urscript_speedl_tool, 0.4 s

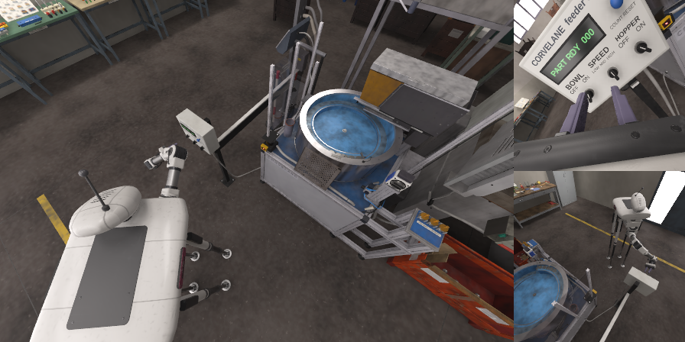R -613 1152 826, 66 14 74, 59 50 -63, 36. Base. Camera 1235, -1 88 47, 100 1 0

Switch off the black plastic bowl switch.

speedl(in_tool([-0.076, -0.049, 0.024, 0.20, 0.25, -0.03]), a=5)
rq_move(171)
set_base([0.000, 0.000, 0.000])
